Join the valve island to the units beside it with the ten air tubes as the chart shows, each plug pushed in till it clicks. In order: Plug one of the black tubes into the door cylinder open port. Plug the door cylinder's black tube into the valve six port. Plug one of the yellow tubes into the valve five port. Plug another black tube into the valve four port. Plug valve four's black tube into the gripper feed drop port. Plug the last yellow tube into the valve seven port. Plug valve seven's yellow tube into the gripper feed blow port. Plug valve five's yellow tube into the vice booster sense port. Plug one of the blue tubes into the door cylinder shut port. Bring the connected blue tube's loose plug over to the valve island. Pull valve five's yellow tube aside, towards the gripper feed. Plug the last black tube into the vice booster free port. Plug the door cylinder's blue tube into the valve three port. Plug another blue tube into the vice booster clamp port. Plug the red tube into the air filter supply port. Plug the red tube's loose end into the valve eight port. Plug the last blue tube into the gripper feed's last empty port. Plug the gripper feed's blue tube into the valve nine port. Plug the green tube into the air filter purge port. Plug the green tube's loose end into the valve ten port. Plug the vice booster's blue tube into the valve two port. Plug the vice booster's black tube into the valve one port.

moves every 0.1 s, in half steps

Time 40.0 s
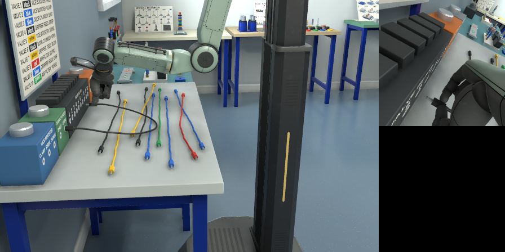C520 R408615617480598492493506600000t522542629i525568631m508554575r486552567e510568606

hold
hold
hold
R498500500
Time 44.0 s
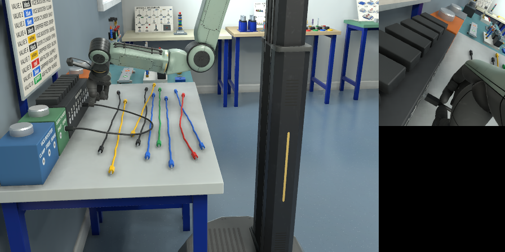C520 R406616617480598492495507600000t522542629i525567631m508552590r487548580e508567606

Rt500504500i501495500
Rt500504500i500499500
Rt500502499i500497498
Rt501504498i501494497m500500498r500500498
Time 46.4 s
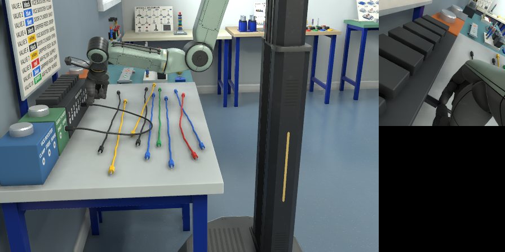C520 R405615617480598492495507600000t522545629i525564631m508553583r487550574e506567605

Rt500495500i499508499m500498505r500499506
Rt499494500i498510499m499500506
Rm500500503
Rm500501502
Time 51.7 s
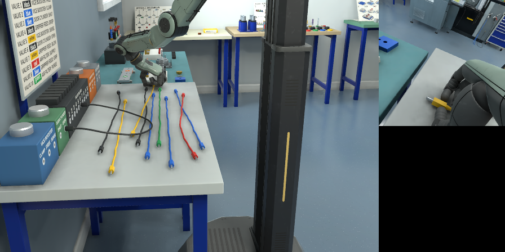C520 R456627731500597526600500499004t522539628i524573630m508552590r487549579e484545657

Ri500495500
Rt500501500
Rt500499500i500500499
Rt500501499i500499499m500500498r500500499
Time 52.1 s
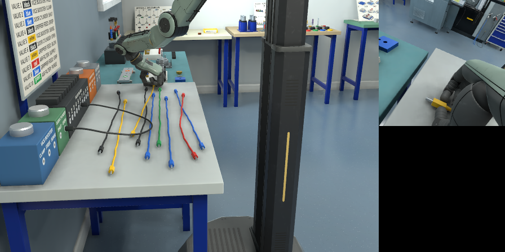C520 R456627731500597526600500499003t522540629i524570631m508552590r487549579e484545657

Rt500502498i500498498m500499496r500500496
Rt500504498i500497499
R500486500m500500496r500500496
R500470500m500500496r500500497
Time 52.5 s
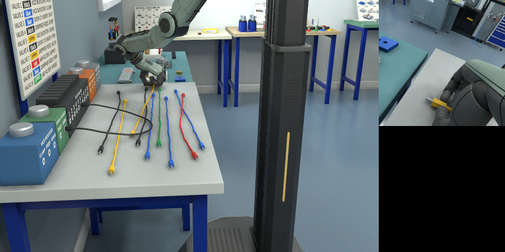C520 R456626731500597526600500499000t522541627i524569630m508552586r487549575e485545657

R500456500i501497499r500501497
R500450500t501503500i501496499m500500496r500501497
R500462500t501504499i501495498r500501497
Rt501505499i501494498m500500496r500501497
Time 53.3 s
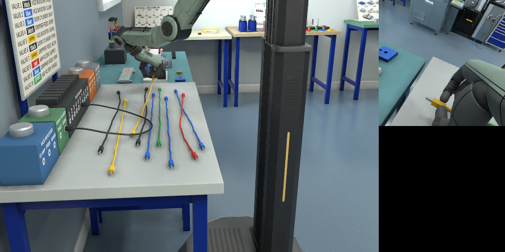C520 R456617731500597526600500499000t523541628i524568631m508553577r487551569e487548654

R496478486500494498500t500506498i501495497m500500502
R491454470500484498500t501509496i502492495m500500501r500500501
R486448447500476498500t501510496i502490495m500501499r499500499
R482458427500470496500t501510495i502490494m500501498r499501498
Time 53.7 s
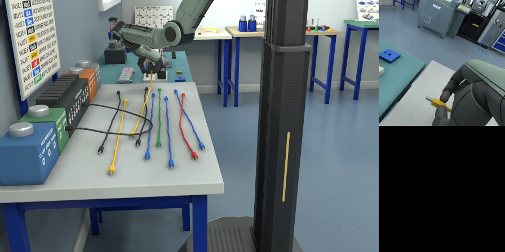C520 R454609725498597526599499510000t523542629i525568631m508553579r487551570e490553647

R481472417502466494500t501511495i502488494
R479484413502464496500t501512494
R477492409502464496500t501513494i502487493m500499501r500499501
R475496403502462496500
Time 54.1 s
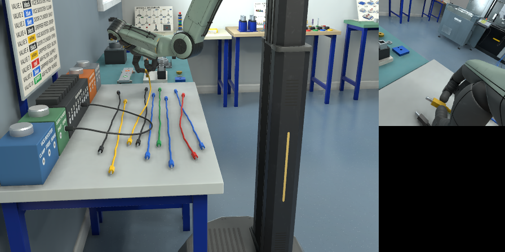C520 R449604706494596526593496536000t522542629i524568631m508554577r486551569e498562632

R475500399502462494500t502514493i503487492
R473500397500462492500i503486492m500500501
R473500397500462492500t502515492i503485491
R473502399500464494500
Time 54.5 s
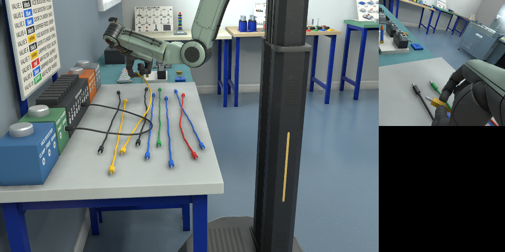C520 R443604684492596526579490561000t523542629i526568631m508553579r486551570e507567620

R473502397500464494500
R471500397502462494500t502516492i500484490m500500499
R471502395502462494500t502517491
R472502393500462492500i500483489r500500499
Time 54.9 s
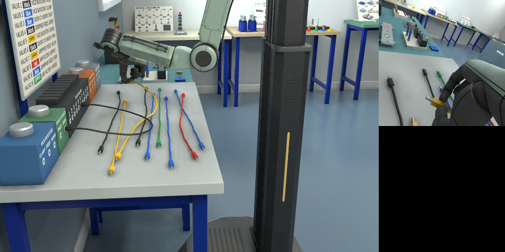C520 R437604661489596525558485580000t522542629i524568631m508553578r486551570e514569612

R471500395502464494500t503518490
R473502397502464496500
R473502399502462496500t502519489i502482487m500501499r500501499
R471502399502462496500
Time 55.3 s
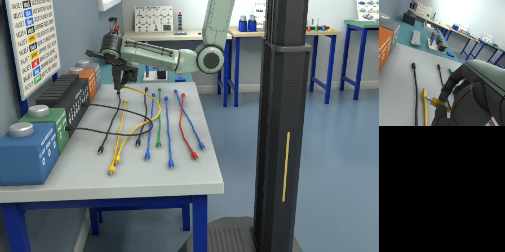C520 R431604638487596525533480592000t523542629i527568632m508553578r486551569e517569607

R469506401502462496500t502520489i502481487m500501498
R467512403502462498500
R465520409502464498500
R465528423504466498500
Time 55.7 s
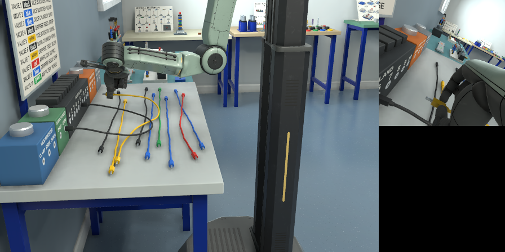C520 R424607617482595524506477597000t522542629i525568632m508554576r486551568e517569604

R466536443502474500500
R471542465
R481532483498496500500
R490514494
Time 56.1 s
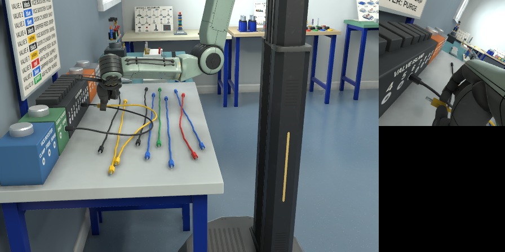C520 R419614609480595524495475597000t522542629i525568632m508554576r486551568e514568601

hold
Rt503516492i503484490m500500499r500501499
Rt503511494i502488492m500500498r500501498
Rt503509496i502490494m500500499
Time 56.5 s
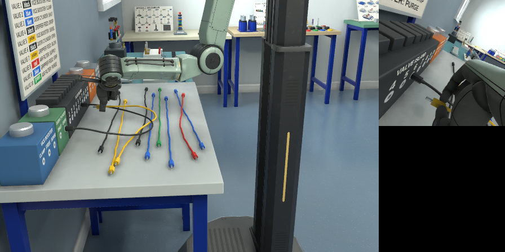C520 R418615608480595523494476597000t522542629i524568632m508554575r486552567e514568601

hold
Rm500500501
hold
hold
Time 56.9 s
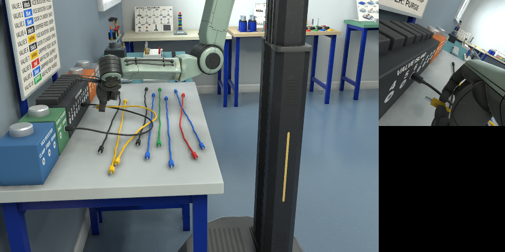C520 R418615609480595523494476597000t523542629i525568631m508554575r486552566e514568601

hold
hold
Rr500499501
hold
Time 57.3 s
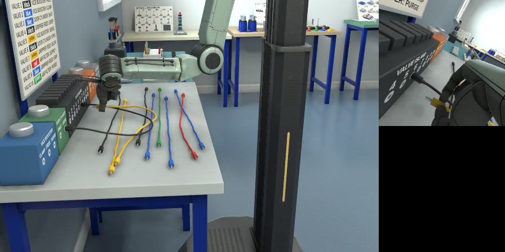C520 R418615609480595523494476597000t523542629i525568631m508554575r486552566e514568601

hold
hold
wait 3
R476500501
R454500500500502500500
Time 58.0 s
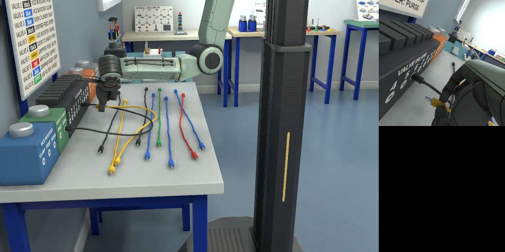C520 R416615609480595523494476597000t523542629i525568631m508554575r486551567e512568601

R450500498500504498500t501510495i501490493
R460502499t502512494i502488492
R478500499t502514493i502486491
R494498500t502516491i503484490
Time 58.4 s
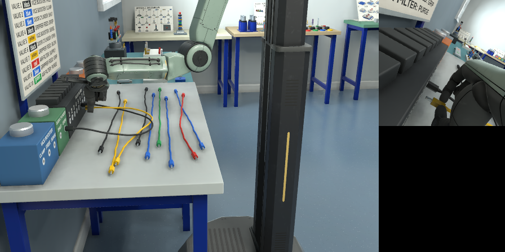C520 R408615609482595523496475597000t523542629i525568631m508554575r486551567e504565598

Rt502516492i503485490
Rt501511494i502489493m500500499r500501499
Rt501509495i501491494
Rm499500500
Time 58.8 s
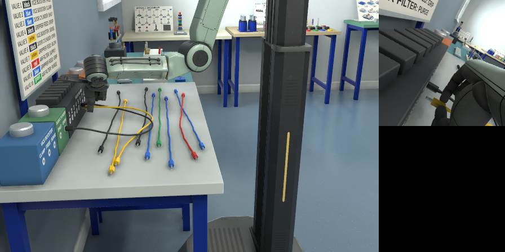C520 R408615609481595523495476597000t523542629i524568631m508554575r486552566e504565598

Rt501509496m500500501r500500501
hold
R494498498
R488498496
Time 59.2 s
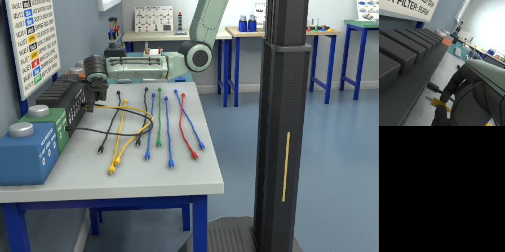C520 R407615608481595523495476597000t523542629i524568631m508554575r486552567e503565598

R486500498
R488500500
R488498500
R488500500
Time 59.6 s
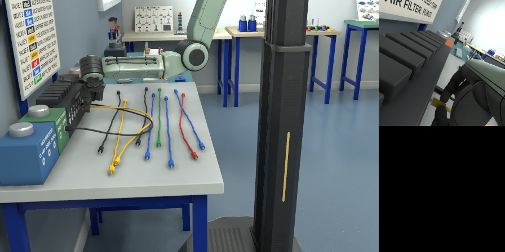C520 R404615608481595523496475597000t523542629i524568631m508554575r486552567e501564597

hold
Rt502511495i502489494
Rt503513493i503487492
Rt503515492i503485491
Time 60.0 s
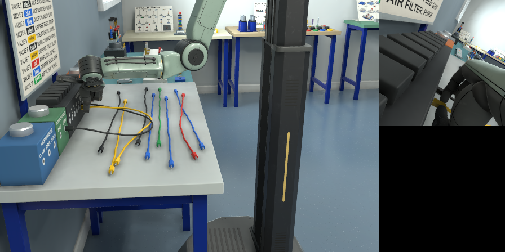C520 R404615608481595523496475597000t523542629i525568631m508554575r486552567e500564597

R494500498t503518491i504482489
R490498498t503520490i503480487
R488498496t502515492i501484489
R490500498t502505498i502494497
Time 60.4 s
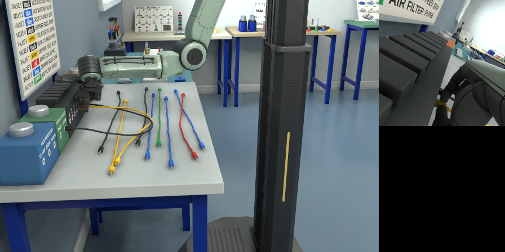C520 R403615608481595523496475597000t522542629i524568631m508554575r486552567e499564596

Rt501500500i502500500
Rt501499500i501501500
Rt502498500i501501500
Rt501498500i501501500
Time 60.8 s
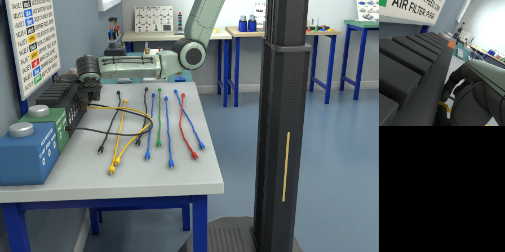C520 R402615608481595523496476597001t523542629i526570632m508554575r486552567e498563596

Rt500496500i501503500
Rt499495500i499508499m500499504r500498503
Rt499497500i498507499m500498508r500499506
Ri498504499m500498509r500499506
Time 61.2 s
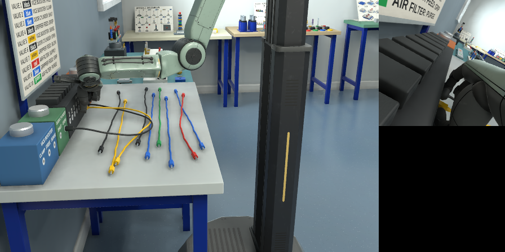C520 R402615608481595523495476597009t523537629i526576631m508553579r486551570e498563596

R504500500i498500500m500499509r500499507
R520502503500500502500r501499505
R536506503500498504500i499499500m500501504r501498505
R528504503
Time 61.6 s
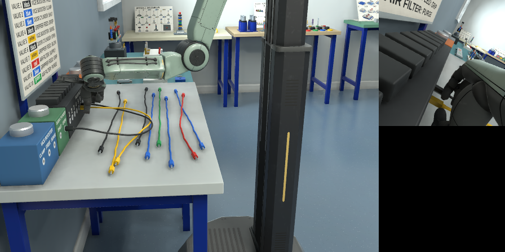C520 R406615608480595523495476597008t523537629i524576631m508552588r487550578e503565598

R510500502r500499502
hold
R498502500500500500500t500501500i500498500
Rt499504500i500495500
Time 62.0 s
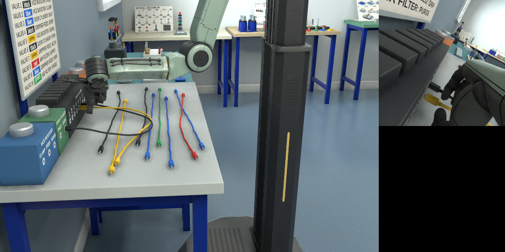C520 R407615608479595523495476597009t523537629i524576631m508553589r487549579e504566598

Ri500495500
Ri501495500
Rt500502500i501495500
Rt500502500i500495500
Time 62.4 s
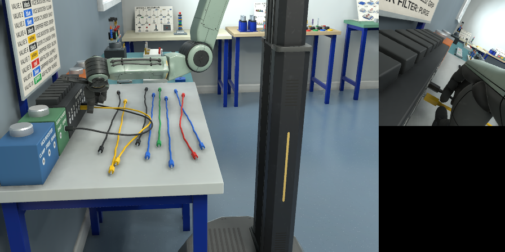C520 R407615608479595523495476597001t522541629i525570631m508553589r487549579e504566598

Rt500503500i500495500
Rt500504500i500495500
Rt500505500i500500499
Rt500505499i500501499
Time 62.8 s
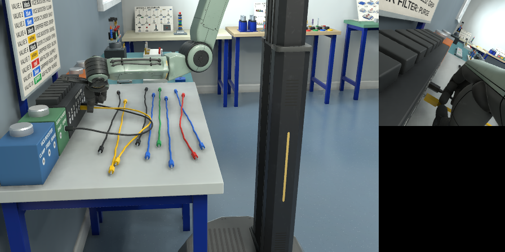C520 R407615608479595523495476597000t522544629i525566631m508553589r487549579e504566598

Rt500505499
Rt500505499
Rt501503498i501497498
Rt501503498i501495498m500499499r500500498
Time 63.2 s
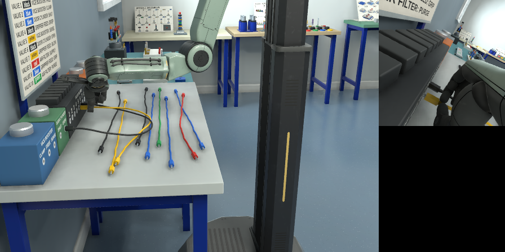C520 R407615608479595523495476597000t522547629i525568631m508553589r487549579e504566598

R498500500m500499497
R488498500r500500497
R478494497
R470492493
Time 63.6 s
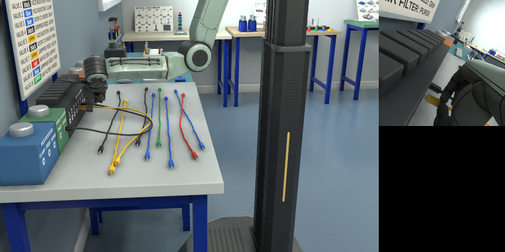C520 R406615608480595523495475597000t521547629i525567631m508552586r487549577e503565598

R464492487t501504498m500500499
R464492489t501504498i501495498r500500499
R468490493t501505498i501494497m500500498
R468490501t501505497i501493496r500501499
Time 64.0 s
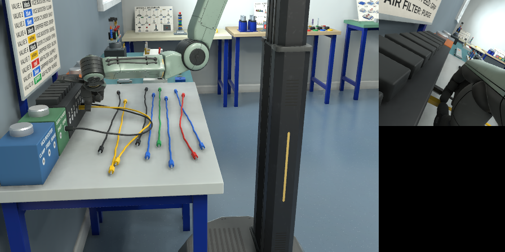C520 R405614608480595523496475597000t522548628i524568632m508552585r487549576e500564597

R468492507i502492495r500501499
R470498505t502506497i502491495m500501499r500501499
R474502501t502508496r500500499
R490504500i502491495m500500499r500500499
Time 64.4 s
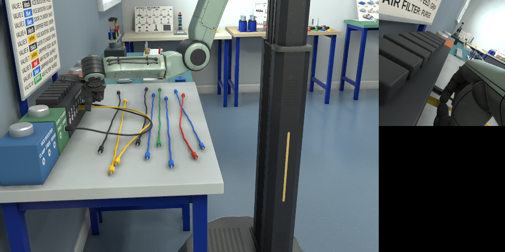C520 R405615608479595523495475597000t522547628i524567631m509553584r487550574e501564597

R506504498t502509496i502490495m500500499r500500499
R508504500
Rt501510495i502489494m500500498r500500499
hold
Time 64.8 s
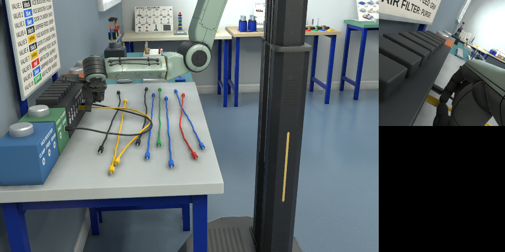C520 R405615608479595523495476597000t522547629i525567631m509553583r487550574e503565598

Rt501512494i502489493r500500498
Ri502489493
Rt501507496i502493495m499500502r500500501
Rt500498499i500501498m499500505r500499505
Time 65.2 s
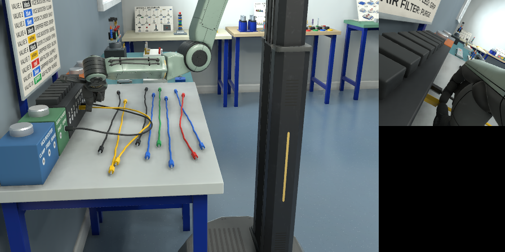C520 R405615608479595523495476597000t522547629i525566631m508553582r487550572e503565598

Rt500492500i499507499m500500506r500499507
R502500500t500491501i499508500m500500506r500499506
Rt500493501i499507501m500500503
Rm500500502
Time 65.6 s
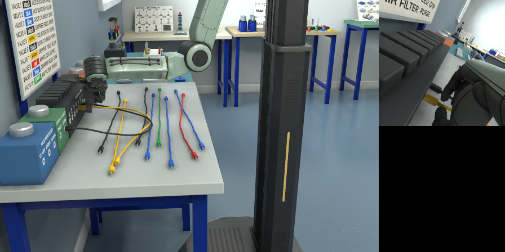C520 R406615608479595523495476597005t522539629i524574631m508552589r487548579e503565598

hold
R502496498i500499500
R510480494t500501500i500499500
R518464489500498500500
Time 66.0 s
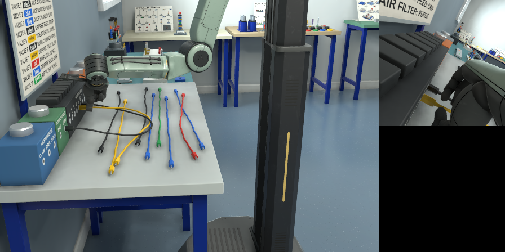C520 R407613608479595523495476597006t522538629i524574631m508552589r487548580e504566598

R525458479498486500500
R529464469496472500500t500498500i500502500
R525474459494464500500t500496500i500504500
R522486453494462500500
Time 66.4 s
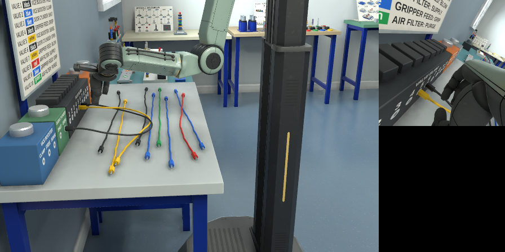C520 R413605599475596514474479594009t522537629i524576631m508552589r487548580e514568600

R520494449494464500500
R518496447492464500500
R516498446492462500500
R518498447494462498500
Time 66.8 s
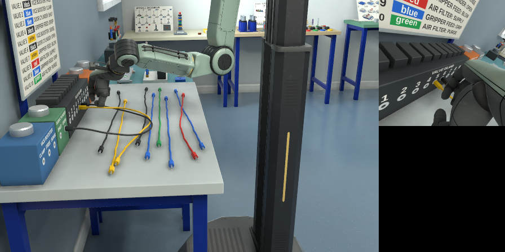C520 R416604589473596504452483586011t522535629i524578631m508552589r487548580e524570604

R518498447494464498500
R514500446492464498500
R514502446494462498500
R514500446494462498500
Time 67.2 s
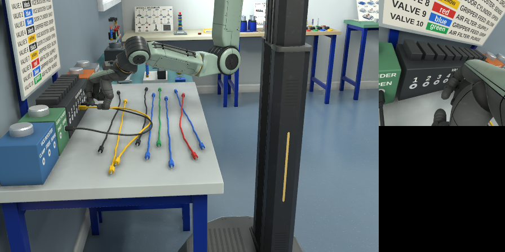C520 R420604576475597493429487570011t522535629i524578631m508552589r487548580e529571607

R516500446494464496500
R514500444494464496500
R514502444494462496500
R514504444494462496500
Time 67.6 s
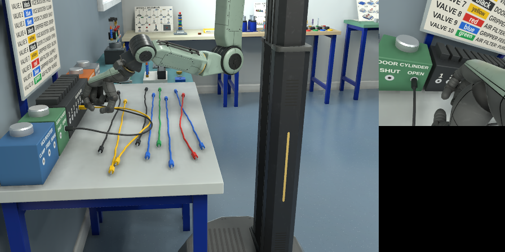C520 R424604562483597483411492545011t522535629i524578631m508552589r487548580e532571609

R514508446494464496500
R514510446494464494500
R514514446494462494500
R512518448496462494500
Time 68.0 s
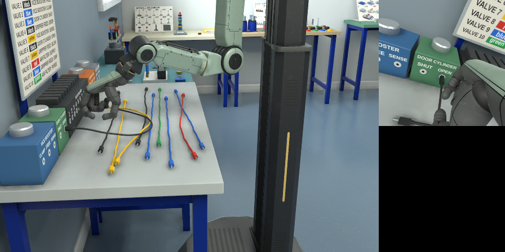C520 R427607550492597476402497518011t522535629i524578631m508552589r487548580e532571609

R509526456496466496500
R509532464496470496500
R507538476498480496500
R504538486498490498500
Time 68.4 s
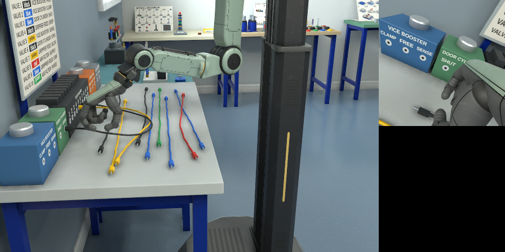C520 R429614542500597475400500499011t522535629i524578631m508552589r487548580e531571608

R502526494498496498500
hold
hold
hold
R500518488500498500500
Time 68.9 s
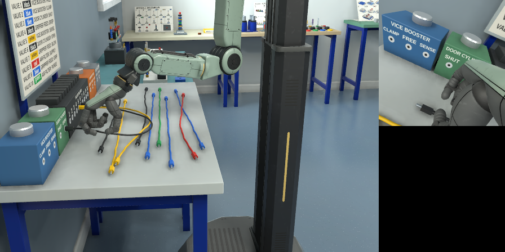C520 R430616542501597474400500498011t522535629i524578631m508552589r487548580e531571608

R501536478500496500500
R499542480
R498536486498498500500
R500528492
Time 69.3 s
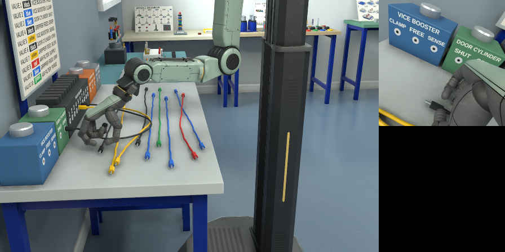C520 R429624538502597474400501496011t522535629i524578631m508552589r487548580e530571607

R502520498
R500512500
R500504502
hold
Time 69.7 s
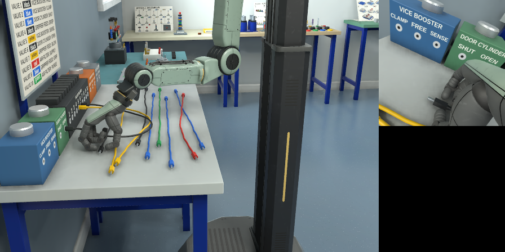C520 R429627538502596474400500496011t522535629i524578631m508552589r487548580e530571607

Rt500502500i500498500
Rt500505500i500495500
Ri500495500
Ri500495500
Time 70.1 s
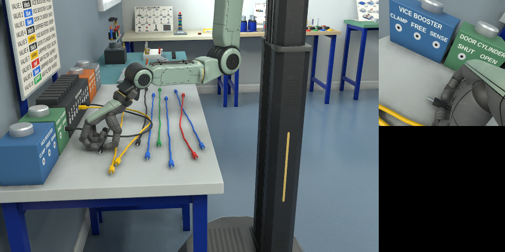C520 R430627538502596474400500496005t522539629i524574631m508552589r487548580e530571607

Ri501495500
Ri501495500
Rt500501500i501497500
Rt500501499i500497499
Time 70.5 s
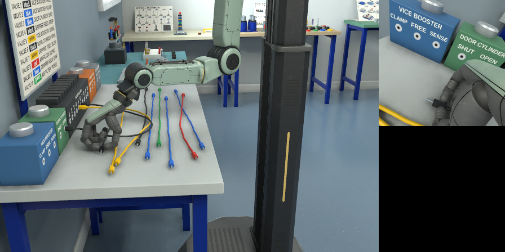C520 R429627538502596474400500496002t522540629i525570631m508552589r487548580e530571607

Rt500504498i500495498m500500498r500500498
Rm500500496r500500496
R500498500t500504498i501496498
R500486500i501496498m500500496r500500496
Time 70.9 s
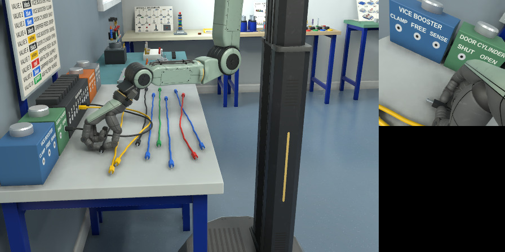C520 R429627538502596474400500496001t522540629i524568631m508552586r487548576e530571607

R500468500t501505498i501495498m500500496r500500497
R500454500t501506498m500500496r500500497
R500450500i501494497m500500496r500501497
R500466498
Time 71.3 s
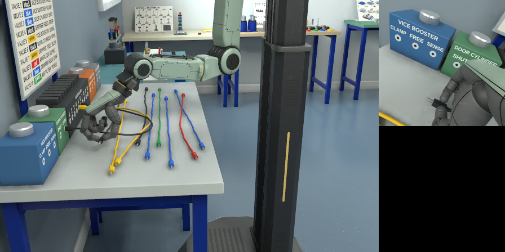C520 R430618538501596473400500496000t523541629i525568631m508553581r487549573e530571607

Rt500507497m500500496r500501497
hold
Rm500501497r500501497
Rt501504498i501495498
